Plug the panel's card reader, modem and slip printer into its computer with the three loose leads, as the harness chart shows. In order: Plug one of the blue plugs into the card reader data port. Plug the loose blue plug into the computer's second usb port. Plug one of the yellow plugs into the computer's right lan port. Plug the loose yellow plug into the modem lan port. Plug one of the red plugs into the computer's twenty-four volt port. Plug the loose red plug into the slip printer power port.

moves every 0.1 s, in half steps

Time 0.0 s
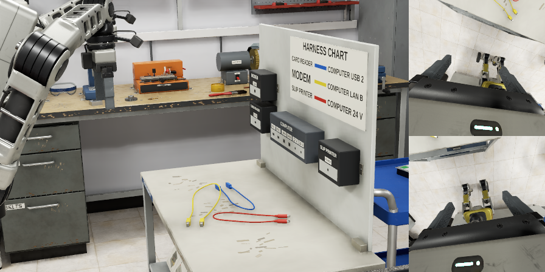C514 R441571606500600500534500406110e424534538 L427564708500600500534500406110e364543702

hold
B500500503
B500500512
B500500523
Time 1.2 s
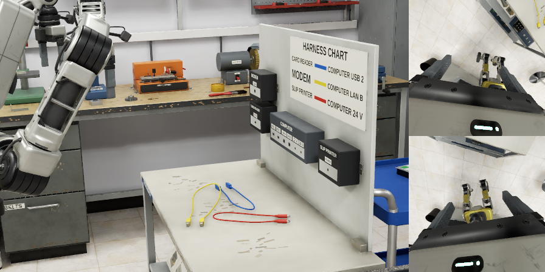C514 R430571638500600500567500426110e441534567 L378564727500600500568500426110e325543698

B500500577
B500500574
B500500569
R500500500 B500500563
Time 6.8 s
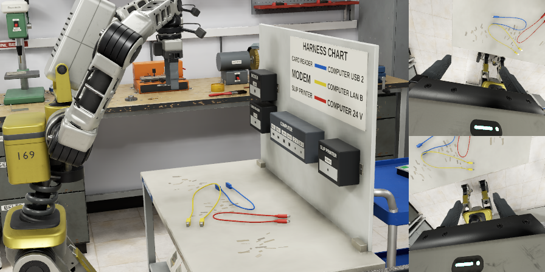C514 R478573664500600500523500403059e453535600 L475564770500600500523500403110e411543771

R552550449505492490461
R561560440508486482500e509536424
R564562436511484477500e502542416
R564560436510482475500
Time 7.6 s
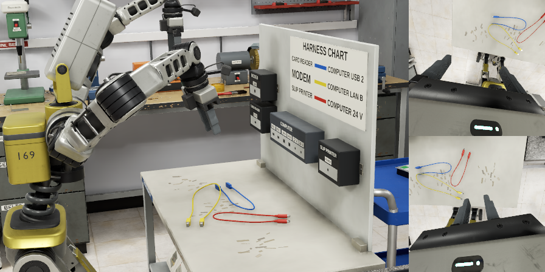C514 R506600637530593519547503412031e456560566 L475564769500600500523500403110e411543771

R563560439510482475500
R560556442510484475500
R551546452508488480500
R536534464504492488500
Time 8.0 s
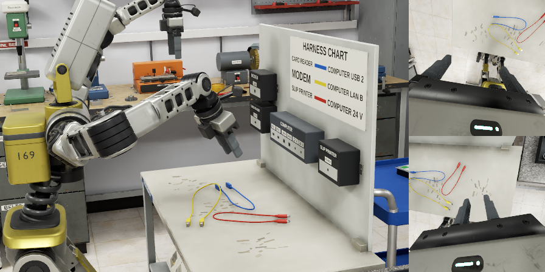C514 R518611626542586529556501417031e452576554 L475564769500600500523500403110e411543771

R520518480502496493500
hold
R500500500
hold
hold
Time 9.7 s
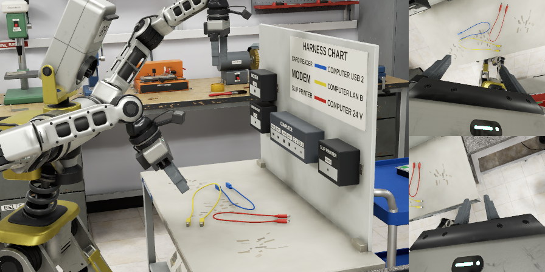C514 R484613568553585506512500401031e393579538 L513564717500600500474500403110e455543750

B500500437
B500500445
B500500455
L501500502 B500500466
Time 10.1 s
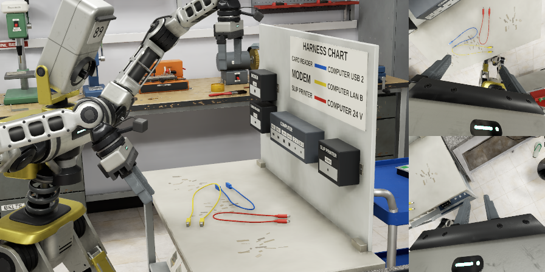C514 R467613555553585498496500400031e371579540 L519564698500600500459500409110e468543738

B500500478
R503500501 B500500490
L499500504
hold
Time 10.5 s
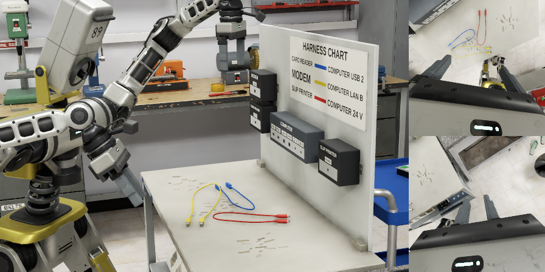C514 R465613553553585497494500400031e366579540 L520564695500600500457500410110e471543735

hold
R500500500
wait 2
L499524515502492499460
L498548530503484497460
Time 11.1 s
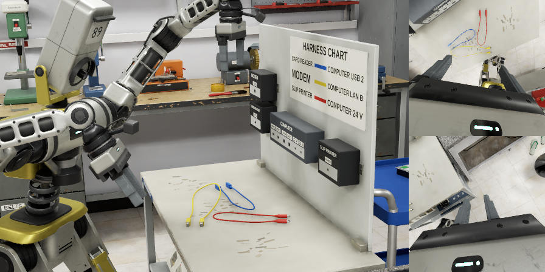C514 R465613553553585497494500400031e366579540 L520566696500600501459501409092e471544737

L497556539504476494460
L497552537506468494461
L498548535508464493500
L499548532508462493500
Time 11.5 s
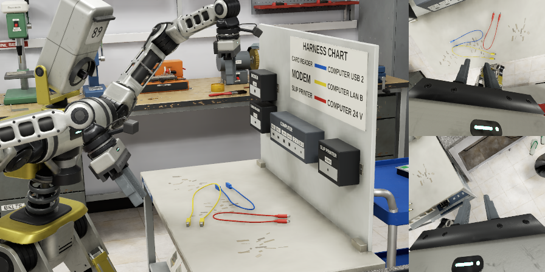C514 R465613553553585497494500400031e366579540 L519578704505600506481507402031e468548748

L499548532506462494500
L498546535506464494500
L498546535508464493500
L497548533508464493500
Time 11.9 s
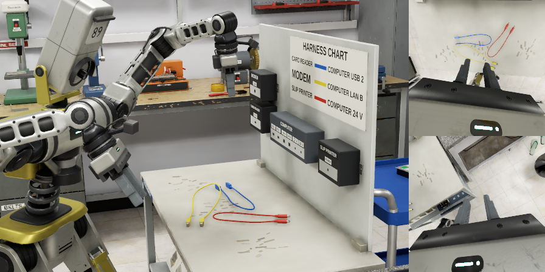C514 R465613553553585497494500400031e366579540 L519589711507599513510512401031e466551754

L497548533508464493500
L497546533508464493500
L498546535506464494500
L497548533506464494500
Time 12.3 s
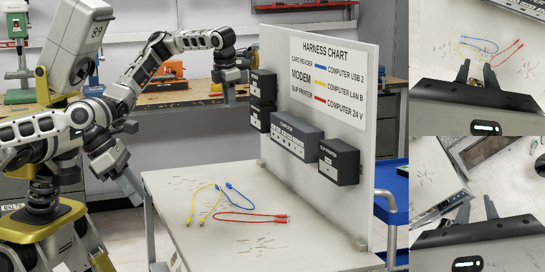C514 R465613553553585497494500400031e366579540 L518599719508597521537517409031e464554759

L497548533508464493500
L497546533508462493500
L497546533508462493500e502522516
L497546533508464493500e502522516
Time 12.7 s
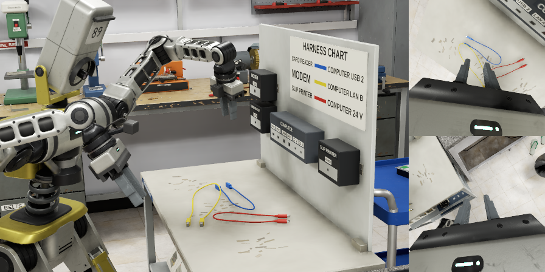C514 R465613553553585497494500400031e366579540 L518610726506596529562519424031e464558762

L495548534508464493500
L496546531507464491500
L496548531508464493500
L497548533506464494500
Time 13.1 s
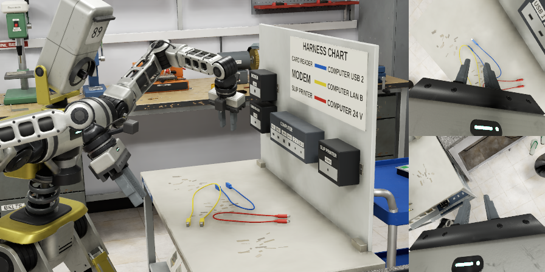C514 R465613553553585496494500400031e366579540 L517620733503593536582518445031e465562765

L494548532506464494500
L494548532508464493500
L496548531508464493500
L498548529507464491500
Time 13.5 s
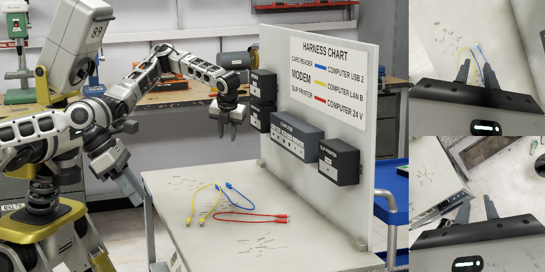C514 R465613553553585496494500400031e366579540 L516631740497591541594516471031e466565766

L498548529507464491500
L496548529508464493500
L498548529508464493500
L497550527506462494500
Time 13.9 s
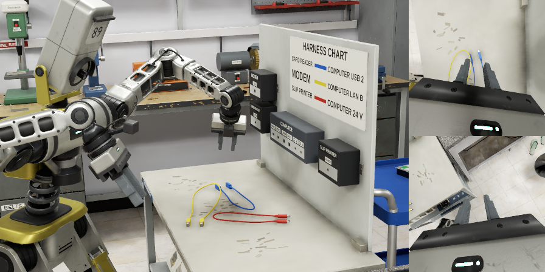C514 R465613553553585496494500400031e366579540 L515642747491589545599511499031e468569766

L500552523505464492500
L501552521508464493500
L504554518508464493500
L507556512507466491500
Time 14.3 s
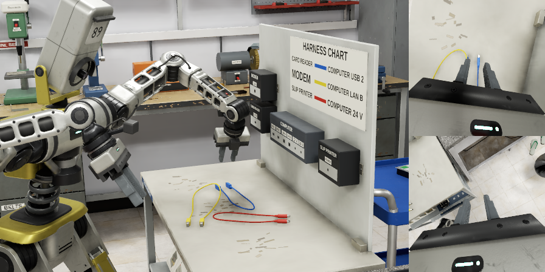C514 R465613553553585496494500400031e366579540 L516653751483587546596505528031e473572764

L507558508506472494500
L510554505503480497500
L507532502501490497500
hold
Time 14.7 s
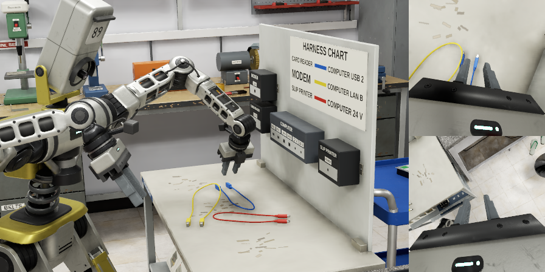C514 R465613553553585496494500400031e366579540 L517664753478586545590501543031e479576760

L500500500
hold
L500504500500500500490
L499516504500502500500
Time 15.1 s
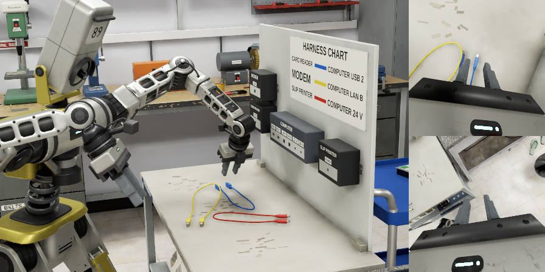C514 R465613553553585496494500400031e366579540 L517664753478586545590500543031e479576760

L497530510
L496540508500502500500
L498542505500504500500
L501536502
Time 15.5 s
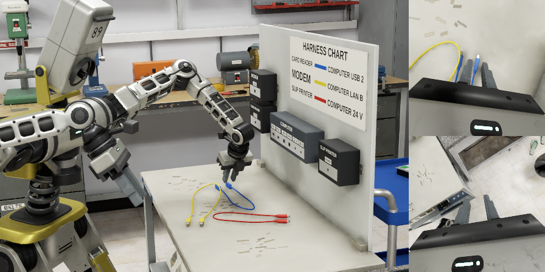C514 R465613553553585496494500400031e366579540 L517672754479586546591500541021e481579759

L500528500
L500516500
L500506500
hold
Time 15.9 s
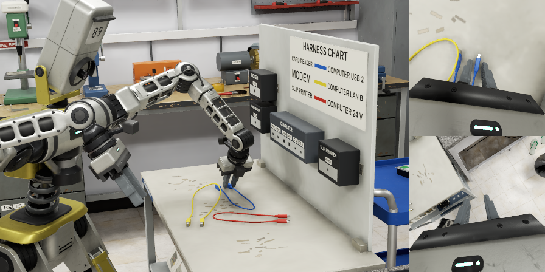C514 R465613553553585496494500400031e366579540 L517676754480586546592500540021e483580757

hold
L500500500498500501479
hold
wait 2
L500498500
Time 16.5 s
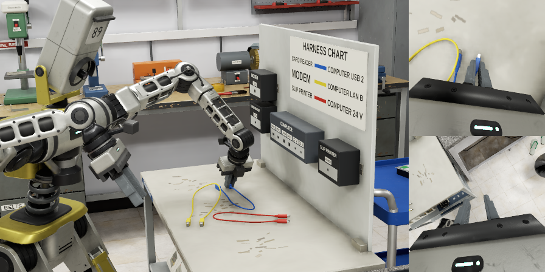C514 R465613553553585496494500400031e366579540 L517676754479587545592501540008e482581758

L500482500
L500462500
L502444495
L503440490
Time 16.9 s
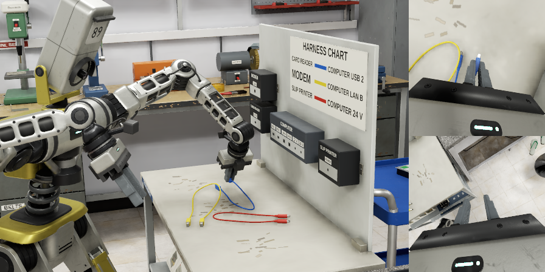C514 R465613553553585496494500400031e366579540 L517669754480587545592501540008e479578760

L502462493502500499500
L501488497
hold
hold
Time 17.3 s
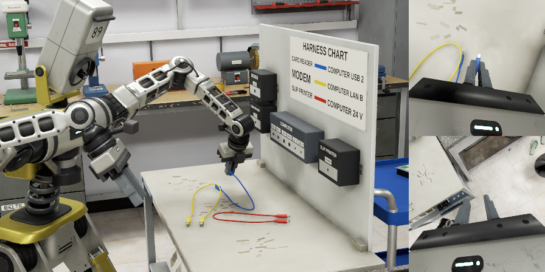C514 R465613553553585496494500400031e366579540 L517664753480587546592500540008e478576760

L494474489497502497500
L491448476495506493500
L506432457493510488500
L528424441492514484500
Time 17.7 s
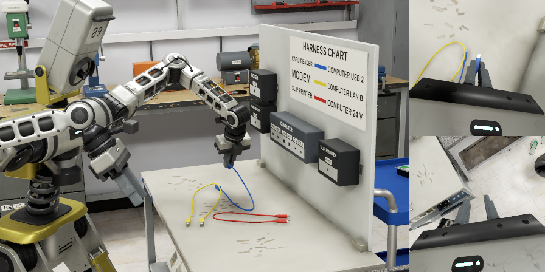C514 R465612553553585496494500400031e366579540 L517655748487589543593496536008e474572763

L542420434491516482500
L545420435491516480500
L542416440490518478500
L539412443490518478500
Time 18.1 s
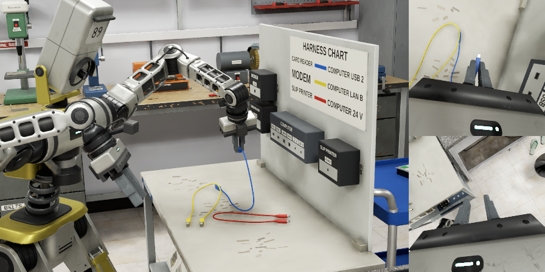C514 R465613553553585496494500400031e366579540 L526636734506592538596484525008e472565760

L536408447490518478500
L534406447491518480500
L533406450489516481500
L534404452488516479500
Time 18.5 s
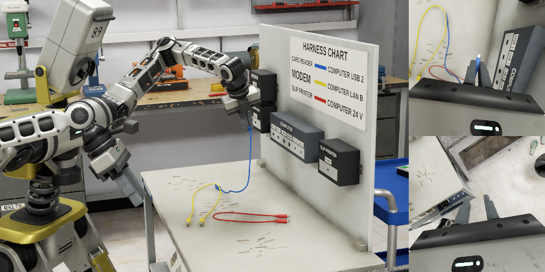C514 R465613553553585496494500400031e366579540 L534616722525593528594470514008e470558757

L532402452490518478500
L530400453490518478500
L529398456490518478500
L528398460490518478500
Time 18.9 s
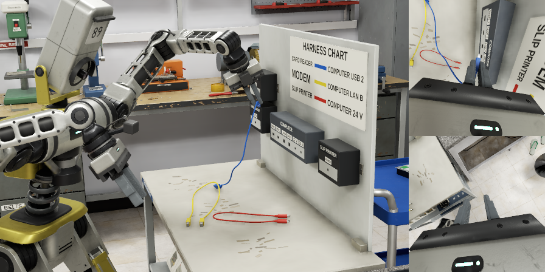C514 R465613553553585496494500400031e366579540 L541594712543589517590456504008e467552754

L525396463490518478500
L521394471488518479500
L516396490488516479500
L506408517490516478500
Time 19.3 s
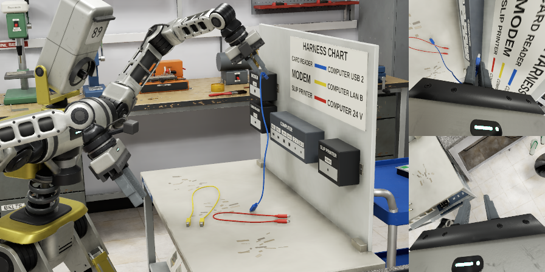C514 R465613553553585496494500400031e366579540 L545571706558581503581442497008e464548753

L491460550490518478500
L476516575490518478500
L472550576491516480500
L472560563491514482500
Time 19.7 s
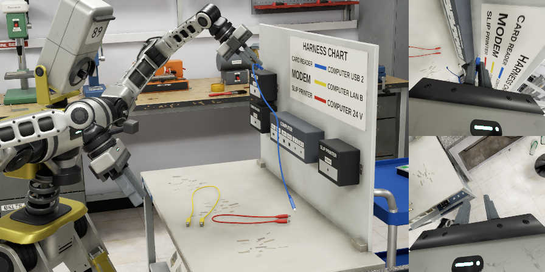C514 R465612553553585497494500400031e366579540 L541570720571570488570429492008e458566771

L474560552493514486500
L478554544493514488500
L481552541495512487500e537678485
L478560546495512485500e519672465
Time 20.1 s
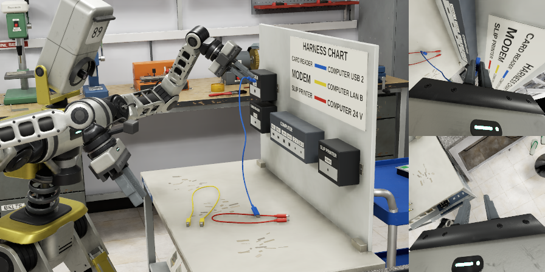C514 R465613553553585497494500400031e366579540 L536581730577560476559420489008e464605776

L472574559492514484500e497672450
L470580564489514483500e478660440
L470582564491514482500
L467582563491516482500
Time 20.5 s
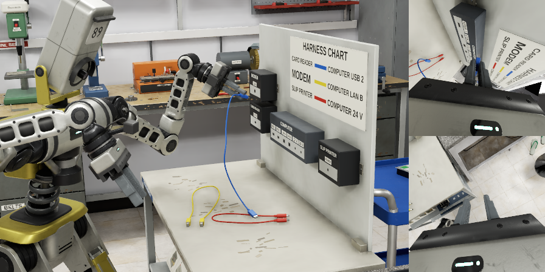C514 R465613553553585497494500400031e366579540 L530597743581546463545411489008e460640763

L467582563491518480500
L470582564491518480500e446570451
L470582564491516482500e435550473
L470580564491516480500e446536479
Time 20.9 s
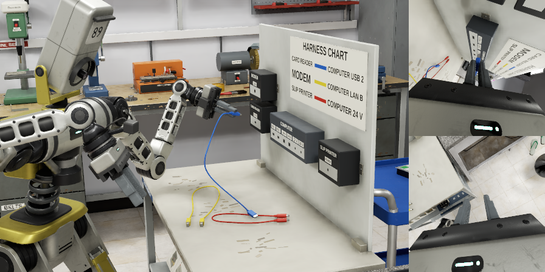C514 R465612553553585497494500400031e366579540 L523615756581530449529405491008e448656753

L472578563491516480500
L478578561491518480500e465512498
L481578564491518480500e469498513
L498572565491516480500e496486523
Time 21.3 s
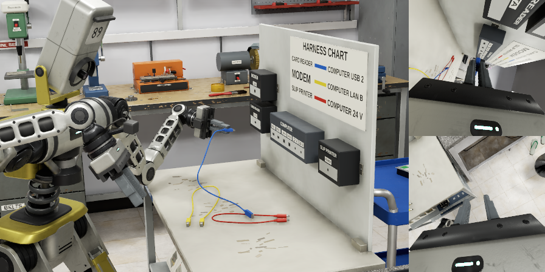C514 R465612553553585497494500400031e366579540 L518632770577512437513401496008e441659751

L522562560493514481500e512470538
L540542547495510487500e523458547
L551518530497506492500e537458538
L543504514499504496500
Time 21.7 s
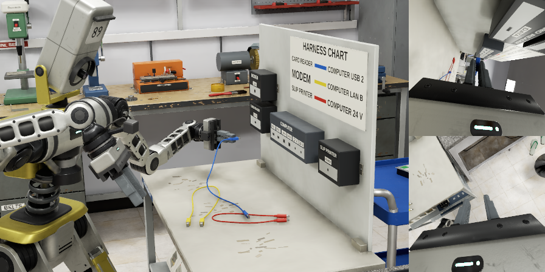C514 R465612553553585496494500400031e366579540 L525641781571500430501400501008e446651760

L521500505
hold
hold
hold
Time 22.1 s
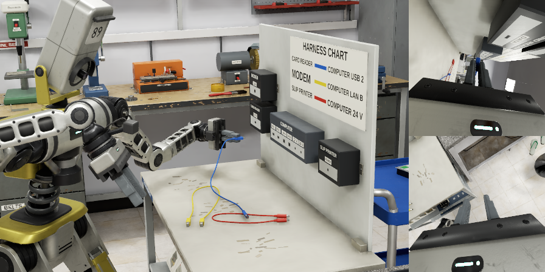C514 R465613553553585496494500400031e366579540 L528641781571500429501400501008e448649761

hold
L503496501
L505478507
L507460514
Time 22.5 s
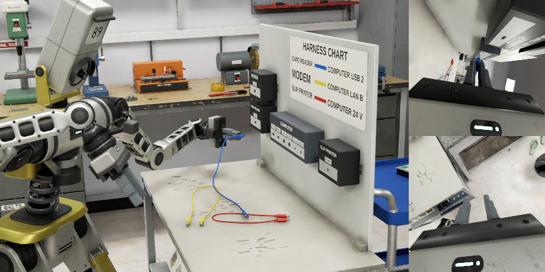C514 R465613553553585496494500400031e366579540 L528638782571500429501400501008e449649761

L513450519
L518450521
L528464518
L537484514
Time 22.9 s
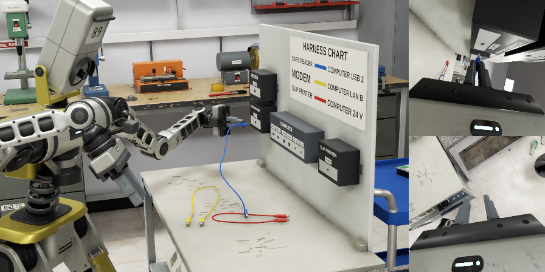C514 R465613553553585496494500400031e366579540 L533629786571500429501400501008e453641766

L533496509
L524498506
L517500505
L512500504
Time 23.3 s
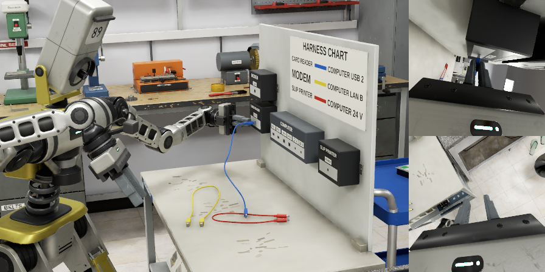C514 R465613553553585496494500400031e366579540 L538629788571500429501400501008e457636768

L512502504501500502500
L514502503
L512502504
hold
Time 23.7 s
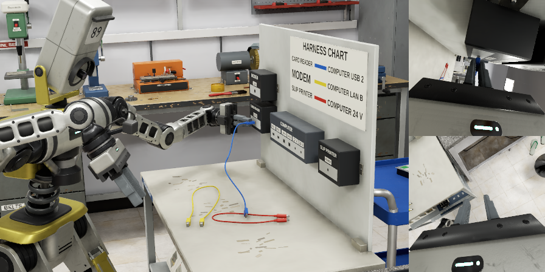C514 R464613553553585497494500400031e366579540 L539629788570500428501400501008e459633769

hold
hold
hold
hold
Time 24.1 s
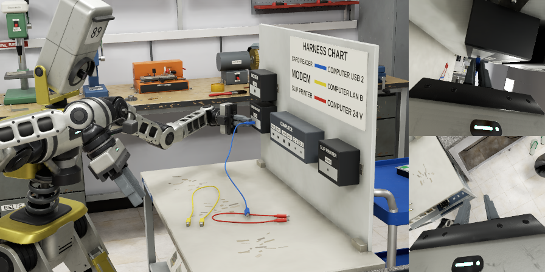C514 R464612553553585497494500400031e366579540 L539629788569501428501400501008e459633769

hold
L514502503500494500500
L518502504
L520502503
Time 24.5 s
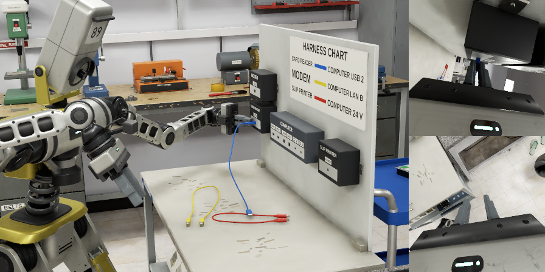C514 R464612553553585496494500400031e366579540 L540629788570500429501400501008e459633769

L518502504
hold
hold
hold
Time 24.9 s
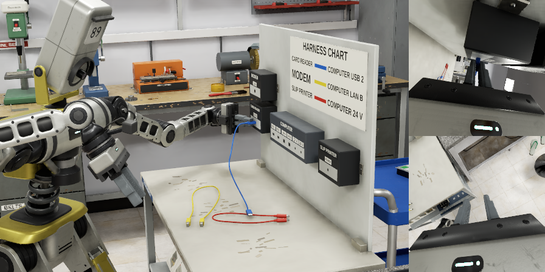C514 R464612553553585497494500400031e366579540 L540629788569501428501400500008e460631769

L507502502
L499502498
L497502499500498500500
hold
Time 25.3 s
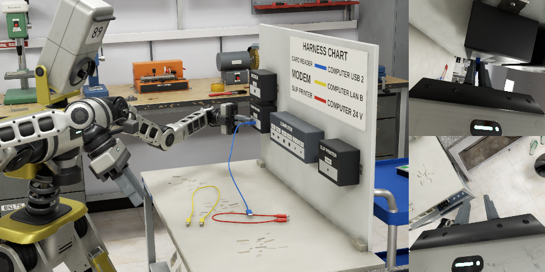C514 R465613553553585496493500400031e366579541 L540629788571500429501400500008e459634768

hold
L497502499500500500523
hold
hold
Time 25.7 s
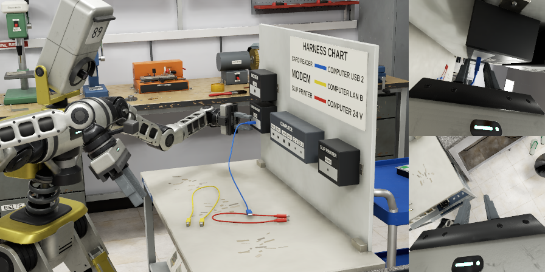C514 R465613553553585496494500400031e366579540 L539629788571500429501400500031e458634768

L500498500
L498498501
L488498509
L473500518
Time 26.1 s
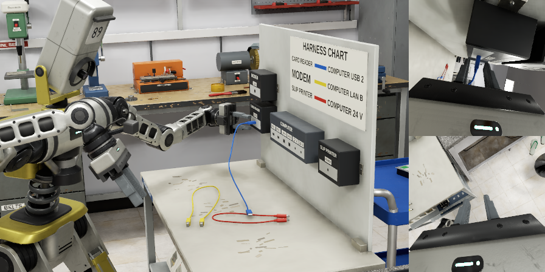C514 R465613553553585496494500400031e366579540 L538629789571500429501400500031e458634769

L454500527
L441500530
L434500524
L438498516
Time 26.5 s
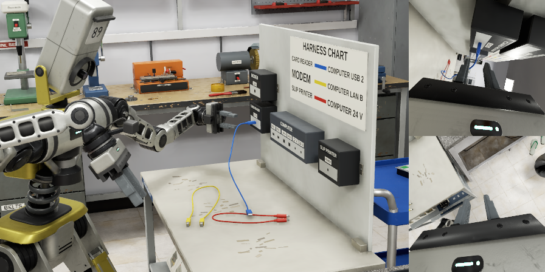C514 R465613553553585497494500400031e366579540 L525629795571500430501400500031e452635771

L460500508
hold
hold
hold
B500500501
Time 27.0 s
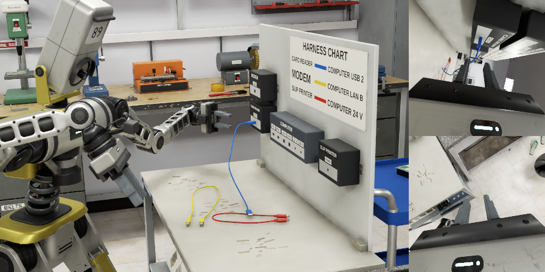C514 R465613553553585496494500400031e366579540 L521629796571500429501400500031e449637771

B500500506
L500500500 B500500517
B500500530
R501500502 L499500503 B500500541
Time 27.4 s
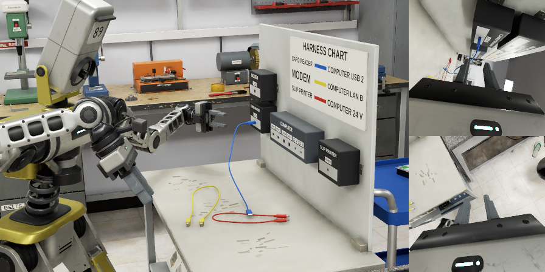C514 R470613557553585499499500400031e372579539 L515629802574500433501400500031e444637774

R503500501 B500500551
L498500501 B500500559
B500500566
L498502501 B500500571
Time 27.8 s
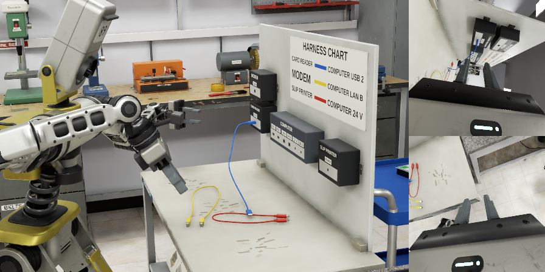C514 R489613573552585508516500401031e395579538 L489629822585500447501400501031e424637781

R501500502 B500500575
L498500501 B500500576
B500500575
B500500572
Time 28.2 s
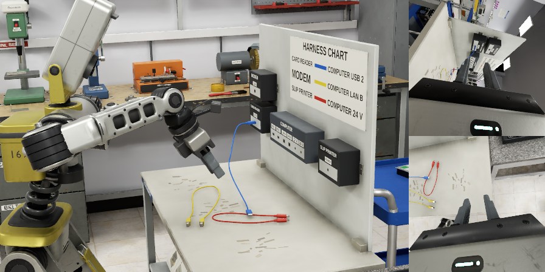C514 R508613598549585520538500408031e425579543 L450629840595500468501400501031e397637786

B500500568
L502500499 B500500561
R499500498 B500500552
B500500542
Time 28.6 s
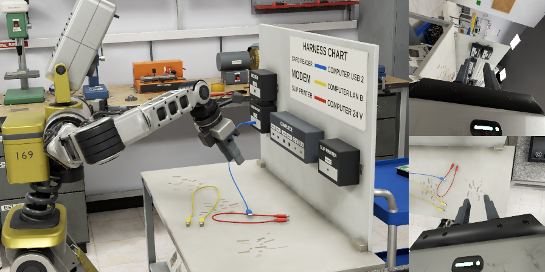C514 R519613621544585529555500416031e448579552 L417629848599500486500400501031e375637785

L502500499 B500500531
R499500498 B500500520
L504500501
R499500498
